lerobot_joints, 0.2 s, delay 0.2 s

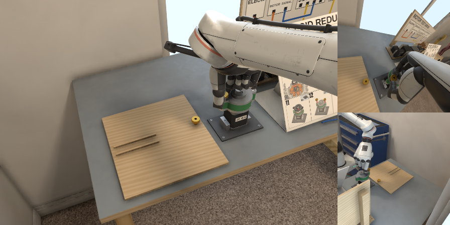R joints 0 -4 109 -58 73 58, 562 -110 120, 2 0 -100, 45 -90 1, 10, tips 22 45 155, 25 87 156, 9 64 89, -15 61 80, -31 59 72. Torso joints 300. Camera 107 315 635, 65 -35 -67, -53 -85 -7
{"j1.pos": 0.0, "j2.pos": -4.5, "j3.pos": 109.2, "j4.pos": -58.1, "j5.pos": 72.6, "j6.pos": 58.2, "grip.pos": 7, "thumb_x.pos": 22.4, "thumb_y.pos": 44.7, "thumb_z.pos": 154.8, "index_x.pos": 25.0, "index_y.pos": 87.3, "index_z.pos": 156.0, "middle_x.pos": 9.2, "middle_y.pos": 64.0, "middle_z.pos": 89.0, "ring_x.pos": -14.7, "ring_y.pos": 61.0, "ring_z.pos": 79.6, "little_x.pos": -31.5, "little_y.pos": 59.2, "little_z.pos": 72.2, "t1.pos": 300.3}

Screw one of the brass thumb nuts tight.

{"j1.pos": -0.3, "j2.pos": -3.9, "j3.pos": 108.6, "j4.pos": -58.6, "j5.pos": 73.4, "j6.pos": 58.0, "grip.pos": 10, "thumb_x.pos": 23.3, "thumb_y.pos": 42.2, "thumb_z.pos": 155.0, "index_x.pos": 24.9, "index_y.pos": 90.8, "index_z.pos": 156.2, "middle_x.pos": 9.2, "middle_y.pos": 63.9, "middle_z.pos": 89.4, "ring_x.pos": -14.7, "ring_y.pos": 60.2, "ring_z.pos": 79.6, "little_x.pos": -30.3, "little_y.pos": 59.1, "little_z.pos": 72.7, "t1.pos": 300.3}
